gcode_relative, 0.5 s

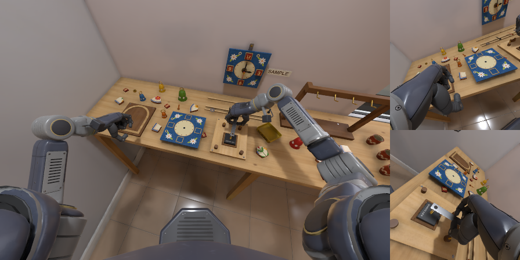R 534 -194 925, -1 2 -100, 30 96 2, 6, tips 18 32 107, 18 61 108, 7 45 64, -10 42 58, -22 42 52. L 438 268 997, 0 -34 -94, -98 16 -6, 18, tips 17 -24 107, 17 -70 107, 6 -44 74, -10 -40 66, -21 -39 59. Base. Head 0 55. Camera 106 0 1487, 57 0 -82, 0 -100 0

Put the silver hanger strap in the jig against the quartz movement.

T1 G91 G1 X1.0 Y0.4 Z-5.9 A-0.6 B-0.4 C2.0 S0.0
T1 M100 (thumb) -1.1 -1.1 -0.1
T1 M100 (index) -0.1 -1.0 -0.8
T2 G91 G1 X0.0 Y0.0 Z0.0 A0.0 B0.0 C0.0 S17.9
